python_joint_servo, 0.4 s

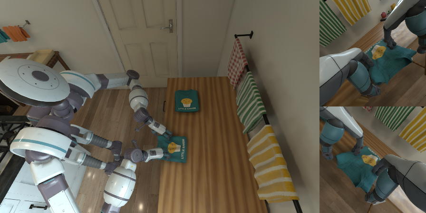R joints 73 51 -72 132 22 -74 64, 578 -82 814, 7 3 -100, 96 27 8, 80, tips 21 8 154, 30 109 155, 5 108 155. L joints 65 48 -64 131 19 -76 59, 585 80 811, 9 -2 -100, -96 26 -9, 80, tips 21 -8 153, 30 -108 154, 6 -108 154. Torso joints 434. Base. Camera 738 -410 1886, -15 57 -81, 99 9 -12
right.servo_j([1.275, 0.883, -1.258, 2.299, 0.376, -1.288, 1.119])
right.gripper.move(0.080)
right.move_thumb(0.021, 0.008, 0.154)
right.move_index(0.030, 0.109, 0.155)
right.move_middle(0.005, 0.108, 0.155)
left.servo_j([1.141, 0.833, -1.111, 2.287, 0.335, -1.330, 1.028])
left.gripper.move(0.080)
left.move_thumb(0.021, -0.008, 0.153)
left.move_index(0.030, -0.108, 0.154)
left.move_middle(0.006, -0.108, 0.154)
torso.move(0.434)
base.move(0.000, 0.000, 0.000)

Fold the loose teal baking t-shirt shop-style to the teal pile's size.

right.servo_j([1.231, 0.904, -1.268, 2.343, 0.283, -1.274, 1.157])
right.move_index(0.029, 0.108, 0.155)
right.move_middle(0.006, 0.108, 0.155)
left.servo_j([1.113, 0.854, -1.135, 2.327, 0.256, -1.320, 1.067])
left.move_thumb(0.021, -0.007, 0.153)
